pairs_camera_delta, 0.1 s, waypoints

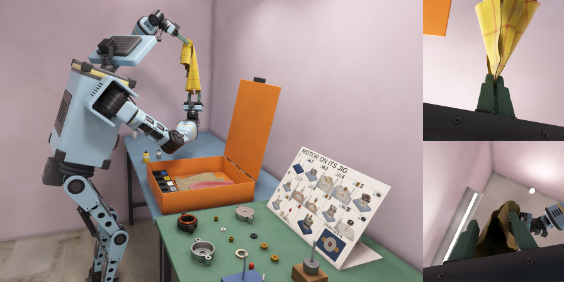R -101 -300 1790, 9 -98 16, -96 -4 26, 46. L -142 -566 1698, 79 56 26, -11 -28 95, 3. Base. Camera 642, 5 -96 -28

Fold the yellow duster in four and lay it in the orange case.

R: position x=+0 y=+0 z=+0 rotation rx=-0.1 ry=+0.6 rz=-0.3 grip=-12 | L: position x=+0 y=+0 z=+0 rotation rx=+0.1 ry=-0.4 rz=-0.2 grip=-3 | base forward=+0 left=-1 turn_left=+0.0
